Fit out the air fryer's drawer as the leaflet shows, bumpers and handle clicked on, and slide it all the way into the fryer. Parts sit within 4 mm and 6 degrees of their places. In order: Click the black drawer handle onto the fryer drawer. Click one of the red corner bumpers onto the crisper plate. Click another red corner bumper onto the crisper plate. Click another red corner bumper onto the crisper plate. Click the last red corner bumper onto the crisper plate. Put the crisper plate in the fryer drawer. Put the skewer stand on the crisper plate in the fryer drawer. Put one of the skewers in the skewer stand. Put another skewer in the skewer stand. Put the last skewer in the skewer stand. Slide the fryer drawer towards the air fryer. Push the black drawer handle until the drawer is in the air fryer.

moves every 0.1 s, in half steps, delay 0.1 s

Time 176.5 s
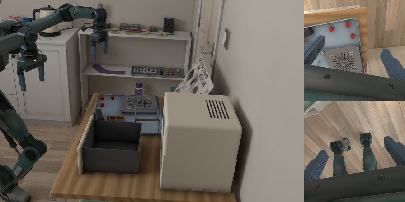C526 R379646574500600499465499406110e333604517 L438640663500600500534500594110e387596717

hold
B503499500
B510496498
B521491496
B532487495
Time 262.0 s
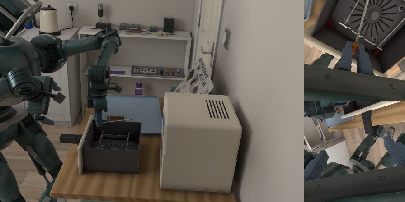C526 R426628494516570569496570429110e350620440 L455667530500600500527500404010e459600605

L483540442500538500500
L491550466500520500500
L496548486
L500530498
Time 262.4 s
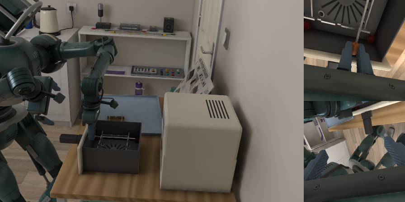C526 R426628494516570569496570429110e350620440 L451675517500600500497500400010e456606591

hold
hold
hold
L500512502
L502526504
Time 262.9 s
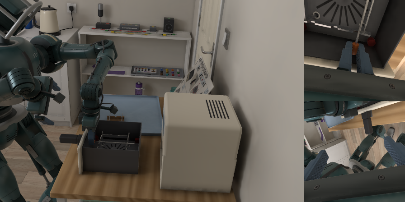C526 R426628494516570569496570429110e350620440 L451678517500600500497500400010e457608591

L502530504500498500500
L500524502500498500510
L500514500
Le498494498
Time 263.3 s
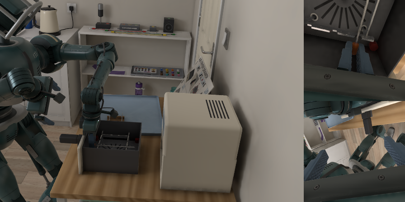C526 R426628494516570569496570429110e350620440 L452684518500600500498500400015e457611591

hold
hold
hold
L500472500
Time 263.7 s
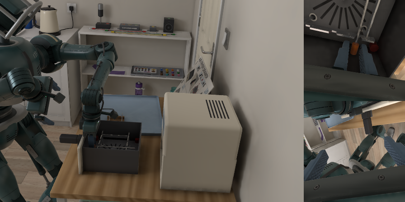C526 R426628494516570569496570429110e350620440 L452684518500600500498500400020e457611591

L502444506500498500500
L509432528500486500500
L519440552500470500500
L527462567500454500500e511464566
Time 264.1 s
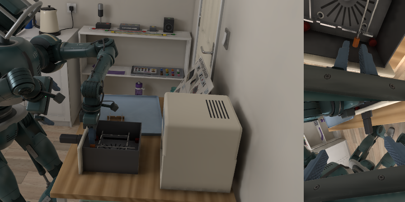C526 R426628494516570569496571429110e350620440 L452675520500600500502500400020e458606594

L529484577500442500500e511472574
L532498587500434500500e510482584
L536500597500432502500e508488592
L538500601502432502500e502490596
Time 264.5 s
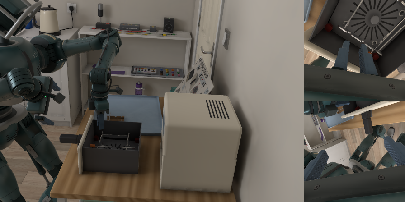C526 R426628494516570569496571429110e350620440 L458670536501600499542499409020e460600611

L538500603502432500500e496492596
L536502601502432500500e490496594
L536504599500432500500e486502588
L532512589500434500500e484506578
